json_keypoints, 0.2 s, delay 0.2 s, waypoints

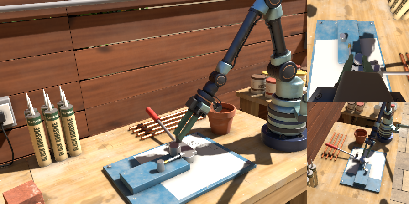R 383 216 108, 55 31 -77, 56 -82 7, 24. Camera 218 1070 561, 26 -90 -35, -97 -25 -8
{"arm": {"points": [316.0, 178.2, 200.4, 370.1, 234.0, 106.3, 394.9, 197.5, 109.4]}}

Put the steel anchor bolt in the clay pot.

{"arm": {"points": [332.3, 222.1, 165.3, 392.2, 288.8, 82.5, 418.8, 253.5, 85.2]}}
